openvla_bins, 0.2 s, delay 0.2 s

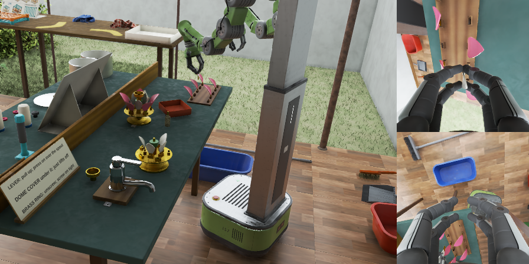R 240 -529 2476, -6 90 43, 91 23 -35, 16, tips 18 -16 146, 18 16 146, -18 17 147, -18 -16 146. L -4 -357 2287, 27 90 35, -93 15 34, 0, tips 19 6 146, 18 -7 146, -18 -7 146, -18 6 146. Base. Camera 796, 6 -90 -43

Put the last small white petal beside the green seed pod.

128 128 128 128 128 128 33 128 128 128 128 128 128 128 128 128 128 128 128 107 129 97 129 135 134 0 128 128 128 128 128 128 128 128 128 128 128 128 128 128 128
